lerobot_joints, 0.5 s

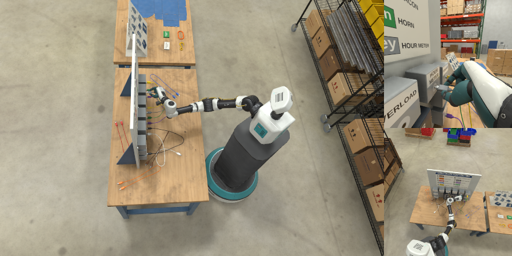R joints 27 44 67 -39 -79 118, 443 -737 285, 33 -72 -61, -54 -68 50, 3, tips 14 32 124, 16 56 125, 6 45 63, -10 42 56, -22 42 51. Torso joints 359. Base. Camera 1080 216 1968, -37 -29 -88, -77 62 12
{"j1.pos": 27.0, "j2.pos": 43.6, "j3.pos": 66.9, "j4.pos": -38.9, "j5.pos": -79.3, "j6.pos": 118.3, "grip.pos": 3, "thumb_x.pos": 14.2, "thumb_y.pos": 32.4, "thumb_z.pos": 123.5, "index_x.pos": 16.0, "index_y.pos": 56.3, "index_z.pos": 125.4, "middle_x.pos": 6.4, "middle_y.pos": 44.8, "middle_z.pos": 63.1, "ring_x.pos": -9.8, "ring_y.pos": 42.5, "ring_z.pos": 56.2, "little_x.pos": -22.0, "little_y.pos": 41.6, "little_z.pos": 51.4, "t1.pos": 359.5, "forward.pos": 0.0, "left.pos": 0.0, "turn_left.pos": 0.0}

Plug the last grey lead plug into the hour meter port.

{"j1.pos": 27.2, "j2.pos": 43.5, "j3.pos": 66.7, "j4.pos": -39.0, "j5.pos": -78.9, "j6.pos": 118.3, "grip.pos": 0, "thumb_x.pos": 16.2, "thumb_y.pos": 45.2, "thumb_z.pos": 119.5, "index_x.pos": 17.9, "index_y.pos": 43.2, "index_z.pos": 120.3, "middle_x.pos": 6.4, "middle_y.pos": 44.7, "middle_z.pos": 62.9, "ring_x.pos": -9.9, "ring_y.pos": 42.6, "ring_z.pos": 55.9, "little_x.pos": -21.3, "little_y.pos": 40.8, "little_z.pos": 52.0, "t1.pos": 359.5, "forward.pos": 0.1, "left.pos": 0.0, "turn_left.pos": 0.0}
